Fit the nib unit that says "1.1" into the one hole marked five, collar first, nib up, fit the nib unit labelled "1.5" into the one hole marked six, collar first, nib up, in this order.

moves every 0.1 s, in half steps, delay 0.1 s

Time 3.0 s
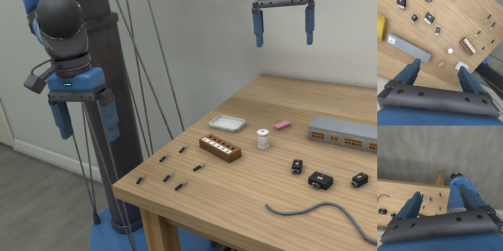C527 R439590423502600496406503534094e408547498 L542568466502600496405503531094e506536536

hold
R500504500 L500504500
R500518500e500518500 L500518500e500518500
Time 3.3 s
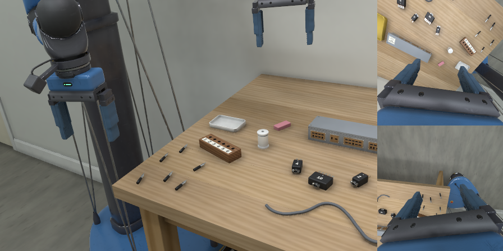C527 R439591423502600496406503534094e408547498 L542569466502600496405503531094e506536536

R500534500e500536500 L500536500e500536500
R500546500e500544502 L500546500e500544502
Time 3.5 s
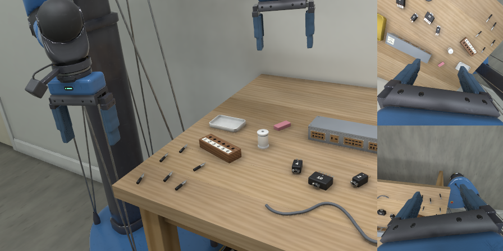C527 R439595424502600496406503534094e408551498 L542573466502600496405503531094e506540536

R500550500e498542502 L500548500e498542502
R500544500e500540502 L500544500e498542502
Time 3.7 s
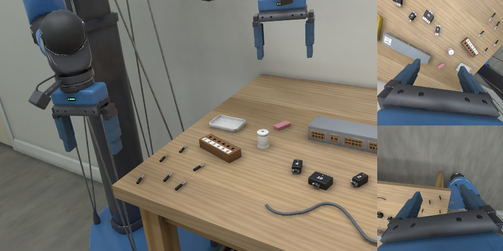C527 R439601423502600496406503534094e408556498 L542579466502600496405503531094e506544536

R500538500e500540500 L500540500e500540500
R500538500e500540500 L498538502e500540500
